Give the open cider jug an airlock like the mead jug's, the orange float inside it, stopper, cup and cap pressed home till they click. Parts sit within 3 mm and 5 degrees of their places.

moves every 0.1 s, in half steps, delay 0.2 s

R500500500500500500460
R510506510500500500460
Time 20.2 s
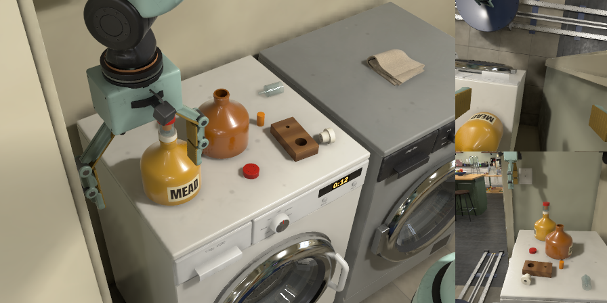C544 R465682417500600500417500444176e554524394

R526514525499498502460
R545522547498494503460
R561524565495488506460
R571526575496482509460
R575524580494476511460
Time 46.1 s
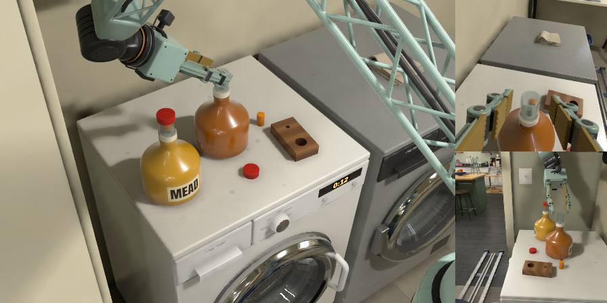C544 R490692519557565549561506421062e517556434

R544468511489520534500
R561478516489520534500
R580498523489520534500
R589518528489520534500
R583542533489522534500
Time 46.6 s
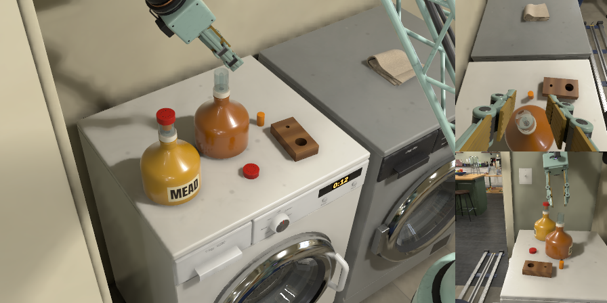C544 R502684522542584535543516411048e540541436

R567556534489524534500
R546568535490524533500
R535572534491524531500
R526576532490526530500
R521578531490526530500
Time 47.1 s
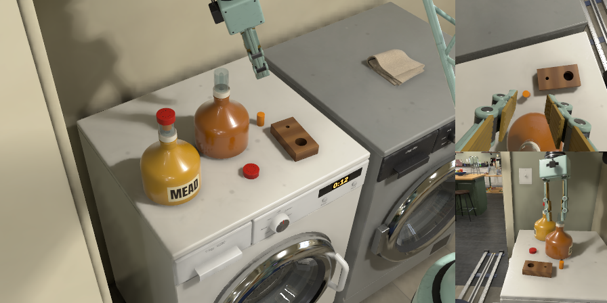C544 R518699530522595521519517403048e556538447

R516582532488526529500
R513582530488526529500
R509588532487526527500
R507588530487526527500
R503580522489520522500
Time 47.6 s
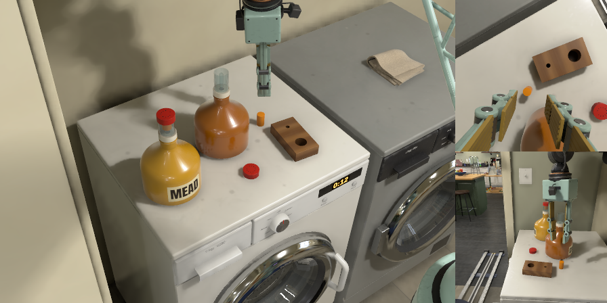C544 R522720538503600507492507401048e561547466

R500564513493512515500
R498536506498506509500
hold
R498500499
hold
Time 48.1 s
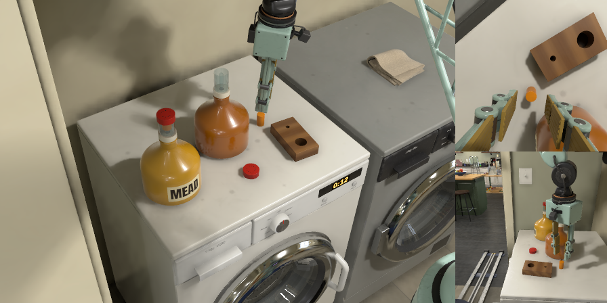C544 R523733542492600501480500402048e563555477

hold
hold
R498514499
R497530500
R497540500
R497538500
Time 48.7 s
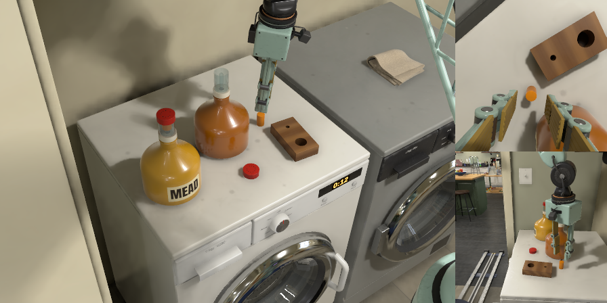C544 R522735542492600502481500402048e562557479

R497532500
R497524500500500500460
R500512500500500500460
R500506500500500500460
R500504500500500500462
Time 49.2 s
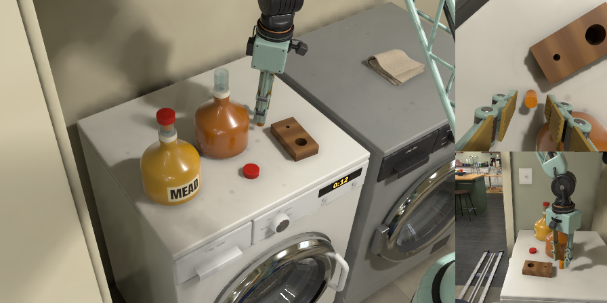C544 R522743542492600501481500402044e559561483

hold
hold
hold
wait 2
R500480500
R500456497500504500500
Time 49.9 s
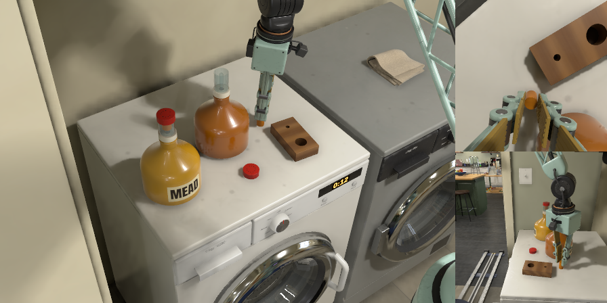C544 R522744542492600501481500402020e559561483

R499426494502510501500
R498412493502514501500
R496402489500516500500
R493400487497520500500
R488398483499522502500
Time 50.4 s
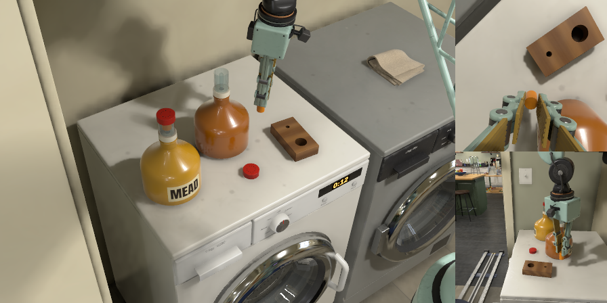C544 R521726541491600504472501404020e564550472

R485398483499520502500
R482400481500520500500
R476402482498520499500
R469404479498520499500
R462408474498518499500
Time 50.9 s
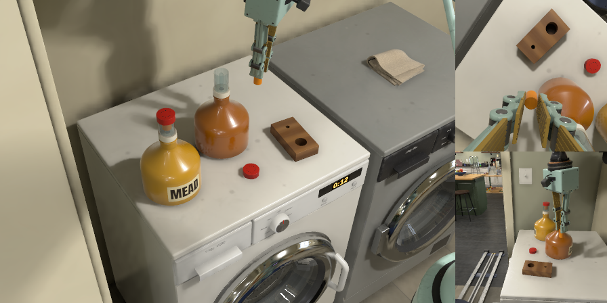C544 R517700536491599507454502411020e570537454

R451418468498518499500
R439428464496520499500
R429458461496520499500
R425486460494518498500
R439518468496512499500
